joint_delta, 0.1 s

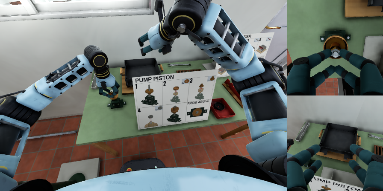R joints 81 34 -52 117 -123 98 -38, 522 -82 1170, 69 19 -70, 26 -97 0, 57, tips 19 -37 131, 19 37 131, -19 37 131, -19 -37 131. L joints 69 34 -65 98 74 -104 146, 483 133 944, 0 0 -100, -2 -100 0, 12, tips 18 15 130, 19 -14 130, -19 -7 127, -19 7 127. Torso joints 686. Base. Camera 126 -8 1379, 60 -6 -80, -10 -99 0

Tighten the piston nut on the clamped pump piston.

R500500500500500500500501t500500500i500500500m500500500r500499500 L505508495501506504382488t500491497i500510496m500504499r500497499 B500500500
